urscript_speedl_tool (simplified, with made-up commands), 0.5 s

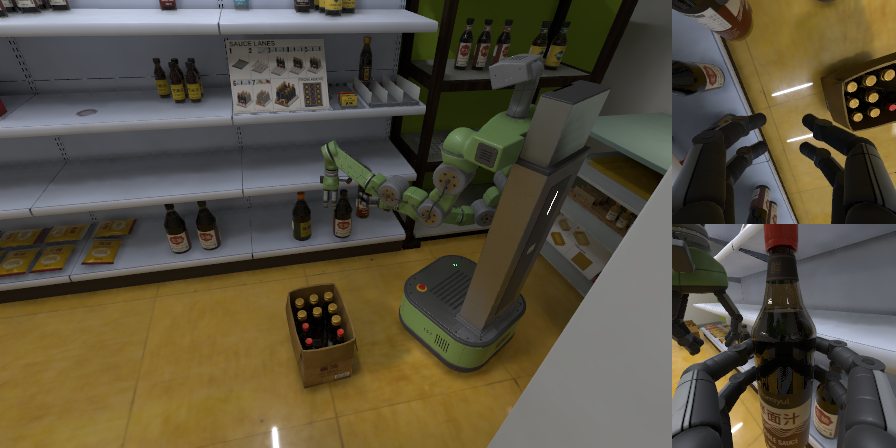R 158 902 1436, -85 1 52, 52 0 85, 57, tips 18 -36 146, 18 38 146, -18 38 146, -18 -36 146. L 1 914 1366, 0 100 0, -9 0 -100, 39, tips 19 27 147, 18 -28 146, -18 -27 146, -18 27 146. Base. Camera 1489, 2 60 80, 100 -3 0

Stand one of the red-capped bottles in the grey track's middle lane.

right: speedl(in_tool([0.219, 0.082, -0.069, -0.16, 0.01, 0.00]), a=5)
right: rq_move(170)
right: set_thumb([0.000, 0.000, 0.000])
right: set_index([0.000, 0.000, 0.000])
right: set_middle([0.000, 0.000, 0.000])
right: set_ring([0.000, 0.000, 0.000])
left: speedl(in_tool([-0.010, 0.191, 0.136, 0.00, 0.01, -0.19]), a=5)
left: rq_move(176)
left: set_thumb([0.000, 0.000, 0.000])
left: set_index([0.000, 0.000, 0.000])
left: set_middle([0.000, 0.000, 0.000])
left: set_ring([0.000, 0.000, 0.000])
set_base([0.000, 0.000, 0.000])
